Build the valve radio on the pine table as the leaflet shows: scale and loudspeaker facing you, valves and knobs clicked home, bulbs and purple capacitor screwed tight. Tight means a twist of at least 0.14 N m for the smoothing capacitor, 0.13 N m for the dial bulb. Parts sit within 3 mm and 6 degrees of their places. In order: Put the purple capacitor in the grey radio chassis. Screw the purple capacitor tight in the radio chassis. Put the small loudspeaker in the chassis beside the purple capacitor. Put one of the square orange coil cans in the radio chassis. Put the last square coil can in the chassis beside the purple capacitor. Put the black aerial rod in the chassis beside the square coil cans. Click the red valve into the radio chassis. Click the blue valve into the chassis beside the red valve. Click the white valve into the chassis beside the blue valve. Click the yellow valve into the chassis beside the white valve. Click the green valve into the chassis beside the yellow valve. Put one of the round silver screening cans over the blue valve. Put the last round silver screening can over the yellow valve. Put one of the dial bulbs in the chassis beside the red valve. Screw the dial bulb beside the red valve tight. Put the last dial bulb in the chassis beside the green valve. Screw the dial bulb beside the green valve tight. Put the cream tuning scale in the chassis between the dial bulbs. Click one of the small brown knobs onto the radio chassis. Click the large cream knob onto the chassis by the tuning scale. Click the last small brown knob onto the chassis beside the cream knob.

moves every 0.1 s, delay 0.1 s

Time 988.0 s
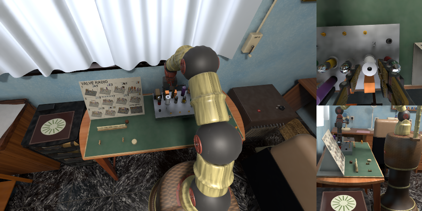C555 R518700413500600498401499488046e531567333

R514477496
R525482495
R535487495500500500514
R545494493
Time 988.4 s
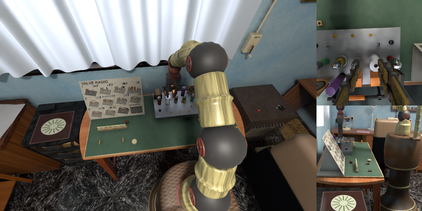C555 R524692412499600498401499488046e534562329

R551497493
R555501494
R555502495501500499500
R555503497
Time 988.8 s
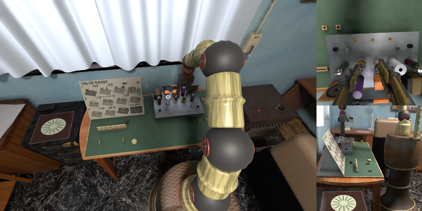C555 R545692410499600498401499488052e543560327

R555503498
R555503501
R554503502
R554503504
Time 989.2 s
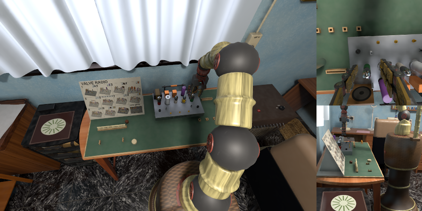C555 R568694410499600499401499488060e553561328

R554503505501500499500
R553504507
R553503509
R552503511
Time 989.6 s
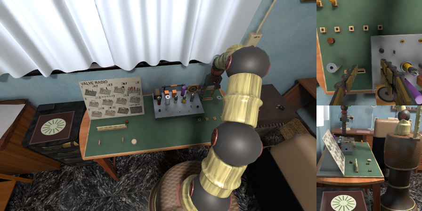C555 R590696413499600499401499488060e564566331

R551504512501500499500
R548507513
R543510512
R534514510
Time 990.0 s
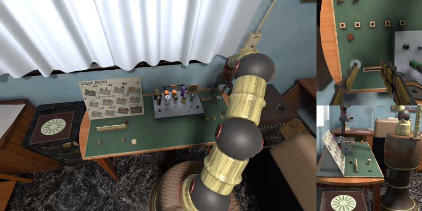C555 R610699419500600499401500488060e575574335

R523516508
R512515504
R504511501
R500505499
